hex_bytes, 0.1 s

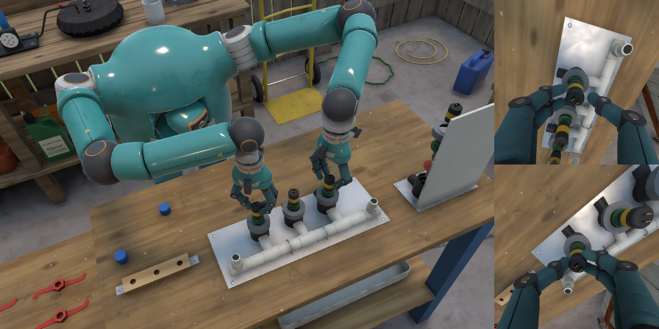R -44 746 550, 1 100 0, 97 -1 -23, 16, tips 0 -17 145, 12 16 145, -12 17 146. L 145 744 621, -1 100 0, 56 1 -83, 32, tips 0 25 145, 12 -24 146, -12 -24 147. Base. Camera 1725, -6 73 68, 100 9 0

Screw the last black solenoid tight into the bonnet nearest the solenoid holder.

8057FF8017FD7F5AA6FDA8008008008008008008008008008008008008027F453DBF0800800800800800800800800800800800800
